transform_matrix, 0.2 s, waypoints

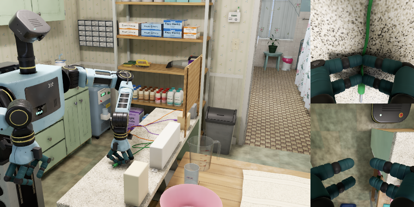R 327 -342 1051, 0 0 -100, -1 100 0, 22, tips 19 -20 109, 19 19 109, -19 19 109, -19 -19 109. L 383 138 852, 0 -6 -100, 99 -16 0, 0, tips 19 6 108, 19 -6 107, -19 -7 107, -19 6 107. Base. Camera 925 -919 1563, -32 89 -33, 94 34 1
right matrix: -1.000 -0.010 -0.001 0.327 -0.010 1.000 0.001 -0.342 0.001 0.001 -1.000 1.051; gripper: 0.022; thumb: 0.019 -0.020 0.109; index: 0.019 0.019 0.109; middle: -0.019 0.019 0.109; ring: -0.019 -0.019 0.109
left matrix: 0.158 0.987 -0.005 0.383 0.986 -0.158 -0.058 0.138 -0.058 0.005 -0.998 0.852; gripper: 0.000; thumb: 0.019 0.006 0.108; index: 0.019 -0.006 0.107; middle: -0.019 -0.007 0.107; ring: -0.019 0.006 0.107
base: 0.000 0.000 0.000

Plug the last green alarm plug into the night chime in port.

right matrix: -1.000 -0.010 -0.001 0.327 -0.010 1.000 0.000 -0.342 0.001 0.000 -1.000 1.051; gripper: 0.023; middle: -0.019 0.020 0.109; ring: -0.019 -0.019 0.110
left matrix: 0.158 0.987 -0.008 0.381 0.986 -0.158 -0.062 0.138 -0.063 0.002 -0.998 0.853; thumb: 0.019 -0.001 0.103; index: 0.019 0.004 0.100; middle: -0.019 0.003 0.100; ring: -0.019 -0.003 0.101
